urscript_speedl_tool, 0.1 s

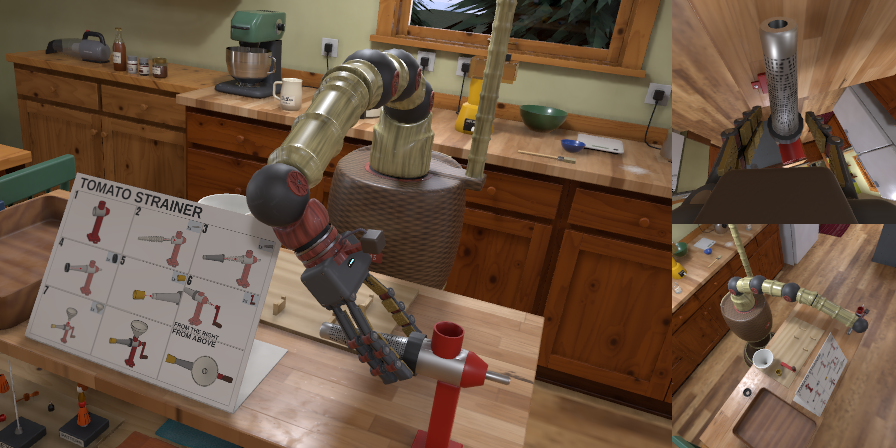R 136 478 708, 67 74 -8, 37 -23 90, 70. Base. Camera 641, 4 39 92, 100 -9 0

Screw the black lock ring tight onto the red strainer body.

speedl(in_tool([-0.001, -0.004, 0.003, 0.16, -0.02, -0.14]), a=5)
rq_move(120)
set_base([0.000, 0.000, 0.00])
